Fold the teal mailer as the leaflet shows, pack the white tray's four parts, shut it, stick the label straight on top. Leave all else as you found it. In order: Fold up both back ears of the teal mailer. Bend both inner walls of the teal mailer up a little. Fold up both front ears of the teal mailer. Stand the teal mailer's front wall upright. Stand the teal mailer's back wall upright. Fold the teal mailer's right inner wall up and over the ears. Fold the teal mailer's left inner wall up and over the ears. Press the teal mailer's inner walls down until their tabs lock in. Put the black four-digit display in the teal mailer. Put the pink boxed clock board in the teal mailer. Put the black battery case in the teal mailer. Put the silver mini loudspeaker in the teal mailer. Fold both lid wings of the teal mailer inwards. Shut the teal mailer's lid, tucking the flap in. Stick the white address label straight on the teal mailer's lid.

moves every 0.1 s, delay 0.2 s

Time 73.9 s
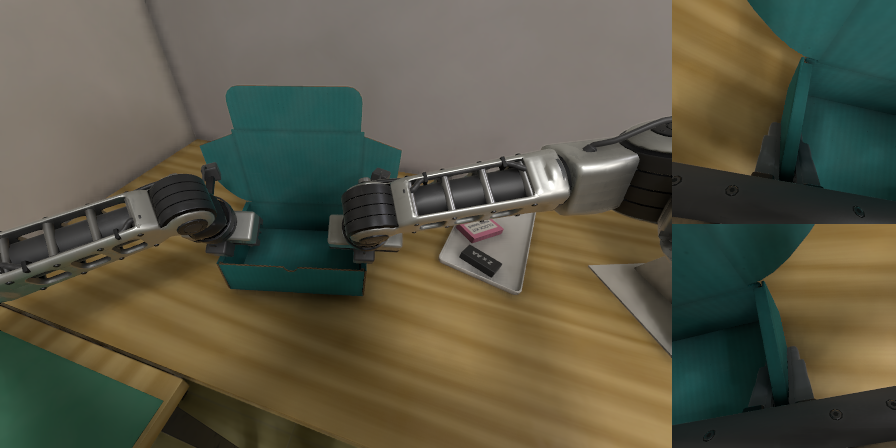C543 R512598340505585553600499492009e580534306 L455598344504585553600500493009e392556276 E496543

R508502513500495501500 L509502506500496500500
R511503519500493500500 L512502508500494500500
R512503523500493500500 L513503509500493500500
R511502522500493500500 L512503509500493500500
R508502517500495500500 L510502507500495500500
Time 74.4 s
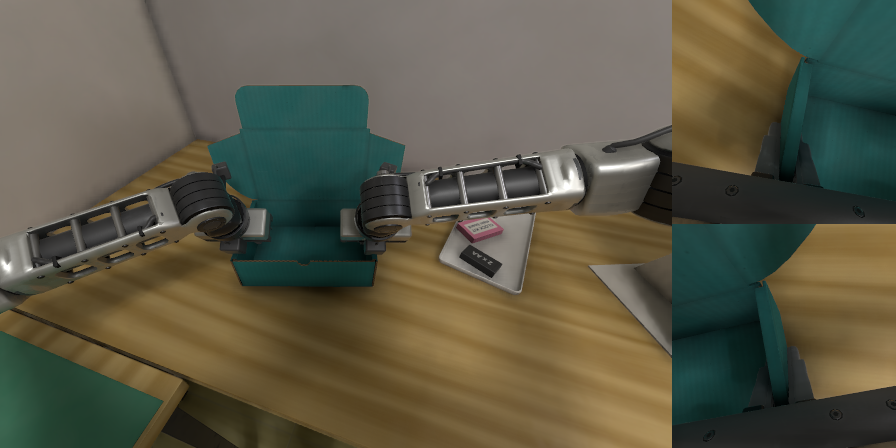C543 R517599348500585553600500501009e585534303 L460599347499585553600500501009e398558281 E496543

R505503511500497500500 L506502505501497500500
R502505505 L503505502
R500507501 L501507501
R500505500500500500500 L501506500
hold
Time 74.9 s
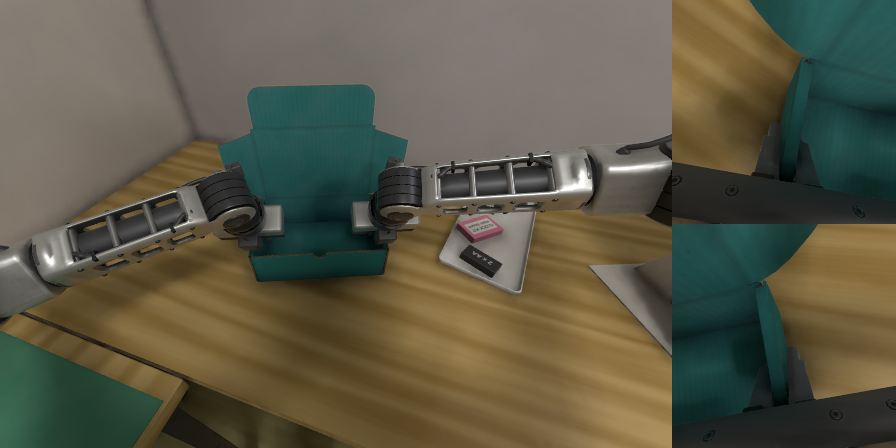C543 R520601353497585553600500507009e587535303 L462601349496585553600500507009e402559284 E496543

hold
hold
R499503500501500500527 L500505501501500500527
R499503501 L500504501
R499501501 L500502501502500500500
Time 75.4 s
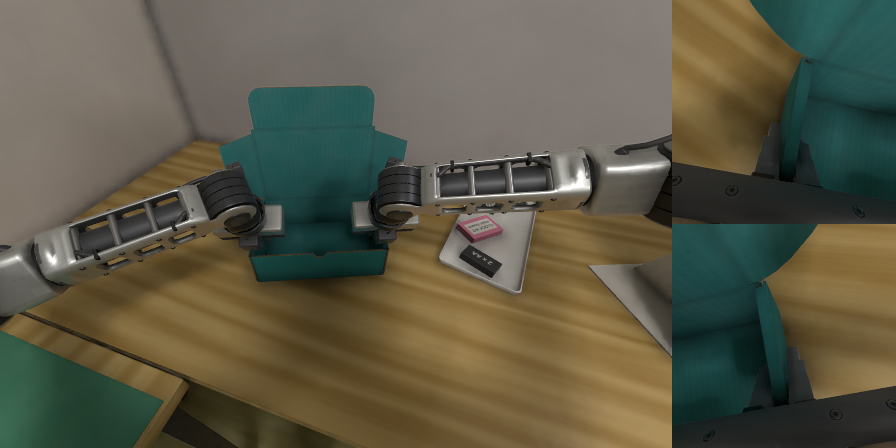C543 R520601353497586552600500507011e587535303 L463601349497586551600500507023e403559284 E496543

R500497500 L500497500
R501482494e504487499 L500482494
R502466488e508479496 L499465488e497495500
R506452483e514475492 L497449483e491479502
R513448482500501500500e518474488 L494444483501503500500e486469501
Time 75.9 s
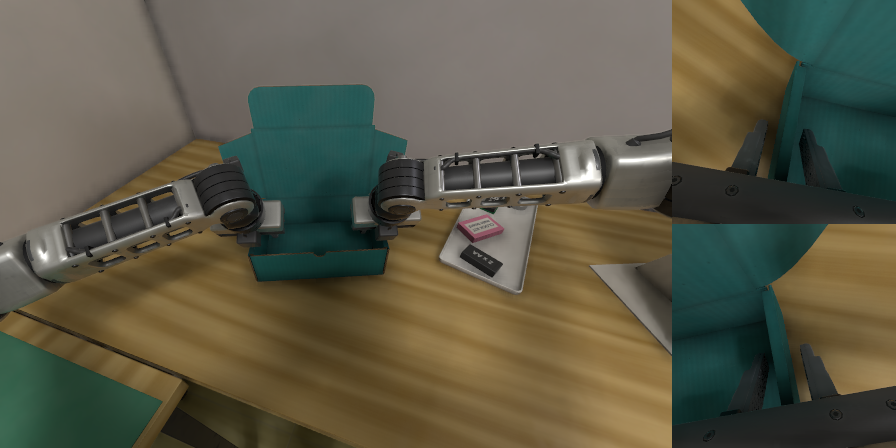C543 R520593351496585553600500507036e589530302 L463593347497585553600500507036e402557284 E496543

R532461487497507501500e528480481 L488452490504518498500
R550478495495514502500e533490476 L483465496506534495500
R556493505494516502500e531499476 L479474501507541494500
R554500513494515501500e524502480 L478477503508540494500
R550505519494514501500e517504485 L479480505508538495500
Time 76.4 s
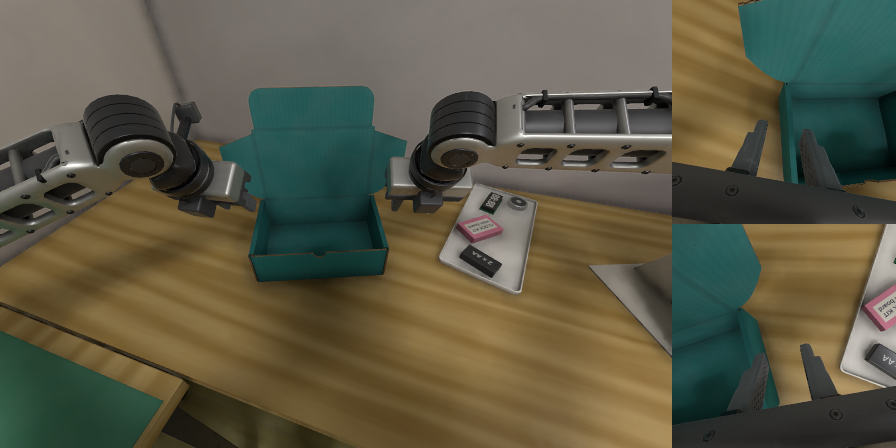C543 R535577346501587549600502494036e600522294 L457572342519581555596496474036e390548277 E496543

R545506524495513501500e511503490 L480482506508537495500
R542507526495513502500 L482484507508536495500
R541507526495513501500 L486488515508536495500
R541507526495513501500 L490491523508536495500
R541507527496513501500 L494494526507534495500
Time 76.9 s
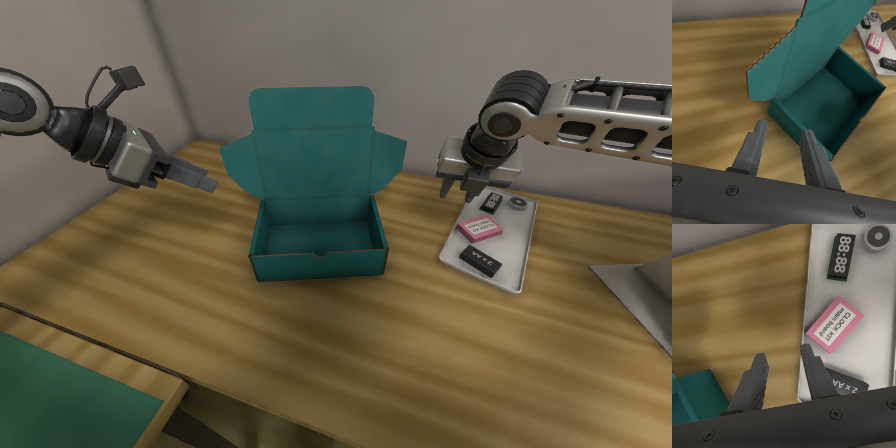C543 R563580358510592537594503467036e608524287 L446562347563569536552496415036e381545265 E496543

R542506527496513501500 L496497526506528496500
R542507527495513502517 L499499524506523497500
R541508527495513502500e485503514 L500501516504514498500
R541509527495514501500e479503517
R535512523496512501500e477507518 L498501501500500501500
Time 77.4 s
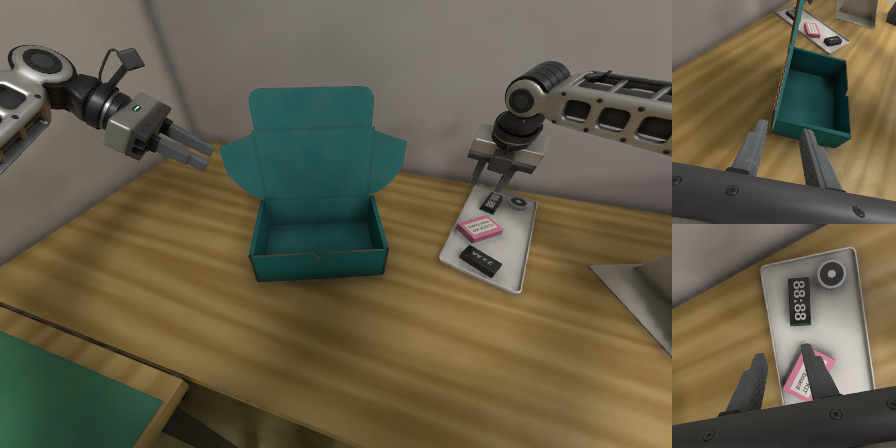C543 R585584372515596525583502445053e603527292 L444560359579561508507504400036e397544284 E496543

R523522515498507500500e483512512
R513525508e491511506
hold
R501503501
hold
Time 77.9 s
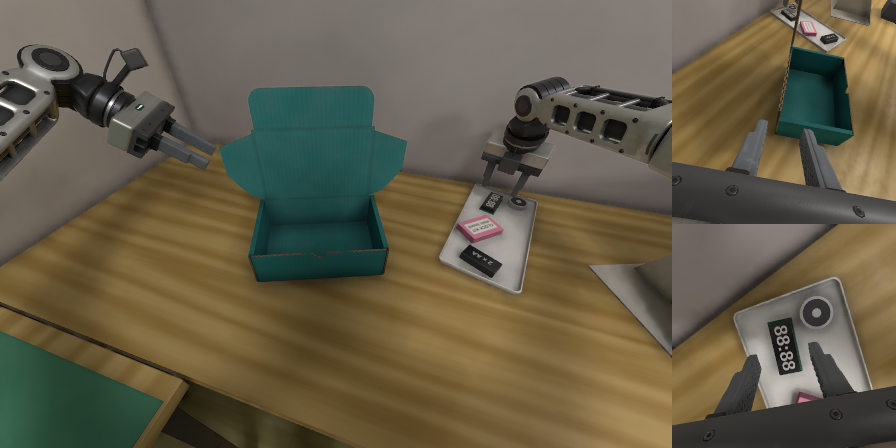C543 R596593379517597519577500436053e596531298 L444560359578562508507504400036e397544285 E496543

L500500500
R499507500
R499522500500501500500
R499529500
R500520500
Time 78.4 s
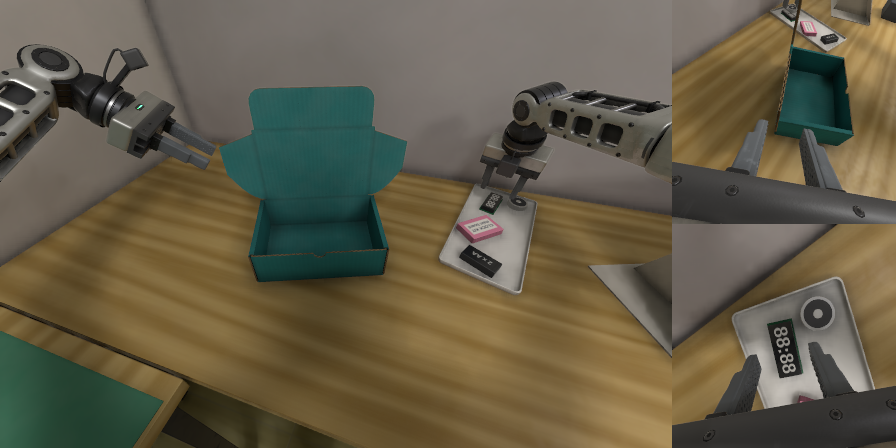C543 R596597380517597520576500435053e595533298 L444560359578562508507504400036e397544285 E496543

R500508500500500500497
R499503500
R499502500500500500497
hold
R501500500500500500497
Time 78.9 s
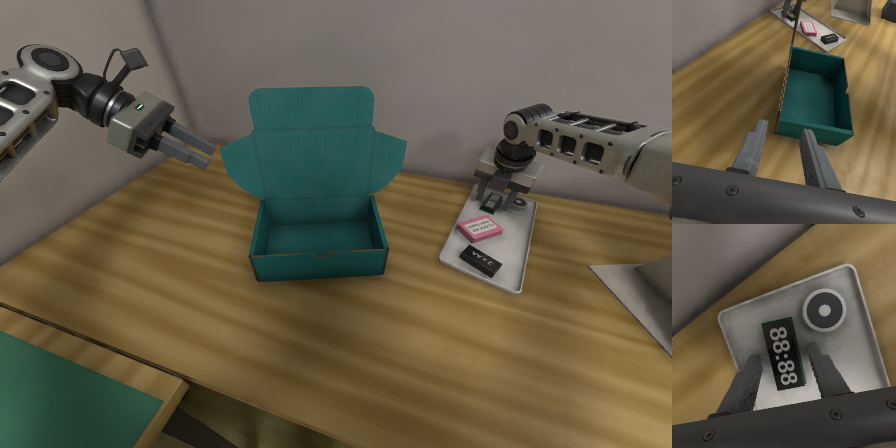C543 R595603380517597520576500435047e594536298 L444560359578562508507504400036e397544285 E496543

hold
R500500500500500500497
hold
R500500500500500500497
hold
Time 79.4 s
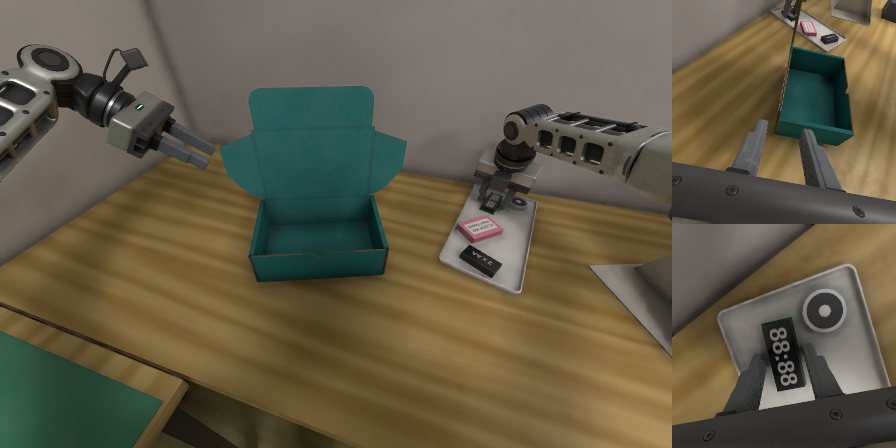C543 R595603380517597520576500435041e595536298 L444560359578562508507504400036e397544285 E496543

R500500500500500500497
hold
R500500500500500500497
hold
R500500500500500500497
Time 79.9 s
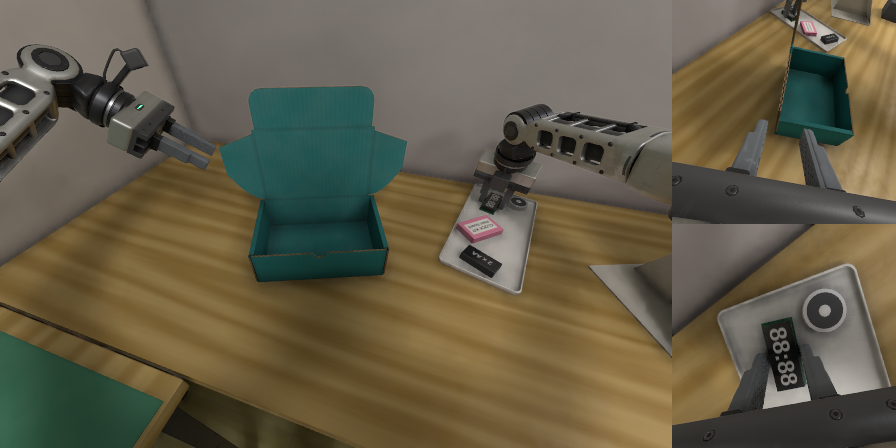C543 R596603380517597520576500435032e595536298 L444560359578562508507504400036e397544285 E496543

hold
R500492499500500500497
R499477499
R491464495500497500500
R475463484500491500500
